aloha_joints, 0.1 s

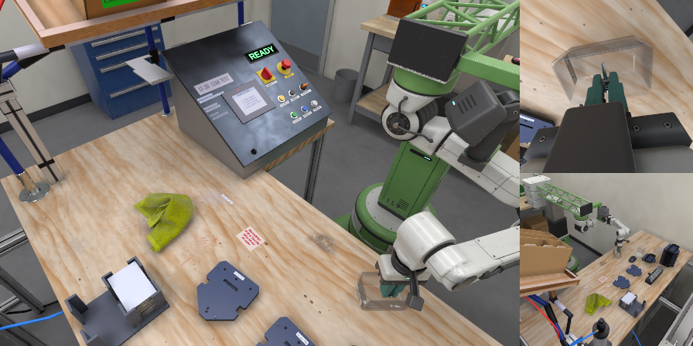R joints -90 83 87 114 -84 -95 109, 657 210 986, 0 0 -100, -73 68 0, 11. Torso joints 428. Camera 1117 239 1701, -50 -52 -70, -73 69 1
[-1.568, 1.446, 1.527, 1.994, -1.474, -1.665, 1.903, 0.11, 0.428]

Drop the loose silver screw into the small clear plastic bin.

[-1.573, 1.419, 1.560, 1.991, -1.435, -1.643, 1.910, 0.06, 0.428]
